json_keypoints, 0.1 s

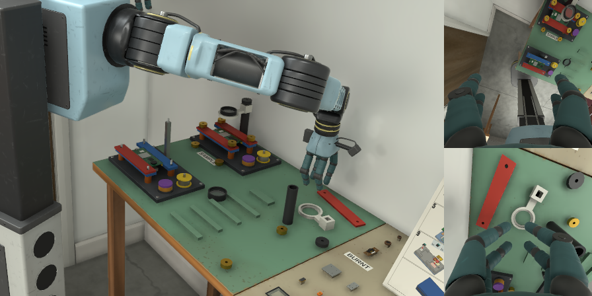R 444 -474 89, 0 1 -100, -100 8 1, 20, tips 19 -18 131, 19 18 131, -19 18 131, -19 -18 131. L 397 106 438, 0 0 -100, 0 -100 0, 112, tips 19 66 131, 19 -66 131, -19 -66 131, -19 66 131. Base. Camera -736 -825 759, 79 42 -45, 50 -86 8
{"right": {"points": [444.3, -474.6, 209.3, 463.9, -475.3, 89.2, 423.7, -472.0, 89.4], "thumb": [18.9, -18.4, 130.9], "index": [18.6, 18.2, 130.8], "middle": [-18.6, 18.0, 131.2], "ring": [-18.6, -18.2, 130.7]}, "left": {"points": [397.5, 106.2, 558.3, 397.5, 40.4, 438.3, 397.3, 172.1, 438.3], "thumb": [18.6, 66.1, 131.0], "index": [18.6, -66.1, 131.0], "middle": [-18.6, -66.1, 131.0], "ring": [-18.6, 66.1, 131.0]}, "base": [0.0, 0.0, 0.000]}

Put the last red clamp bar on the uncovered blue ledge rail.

{"right": {"points": [461.5, -536.8, 194.1, 480.1, -545.0, 74.1, 442.8, -529.0, 74.1], "thumb": [18.9, -18.1, 130.5], "index": [18.6, 18.5, 130.9], "middle": [-18.6, 18.5, 130.8], "ring": [-18.6, -18.5, 130.8]}, "left": {"points": [397.7, 106.1, 558.3, 397.5, 40.2, 438.4, 397.4, 171.9, 438.3]}}
